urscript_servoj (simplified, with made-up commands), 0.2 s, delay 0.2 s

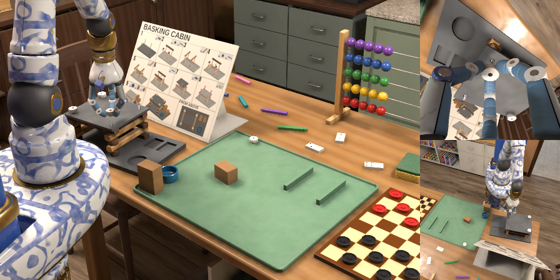R joints -6 15 2 131 1 34 -75, 391 52 160, 0 2 -100, 13 99 2, 20, tips 0 -17 147, 16 9 146, -17 9 146. Torso joints 532. Base. Camera -786 -801 840, 79 37 -48, 41 -91 -4
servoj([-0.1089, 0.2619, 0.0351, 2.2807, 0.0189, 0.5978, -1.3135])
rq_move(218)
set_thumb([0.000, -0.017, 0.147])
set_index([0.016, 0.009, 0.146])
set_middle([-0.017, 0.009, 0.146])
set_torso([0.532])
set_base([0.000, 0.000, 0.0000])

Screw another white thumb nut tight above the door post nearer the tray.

servoj([-0.1090, 0.2923, 0.0492, 2.2797, 0.0240, 0.5653, -1.3331])
rq_move(245)
set_thumb([0.000, -0.009, 0.142])
set_index([0.006, 0.004, 0.141])
set_middle([-0.006, 0.003, 0.141])
set_base([0.000, 0.000, 0.0004])
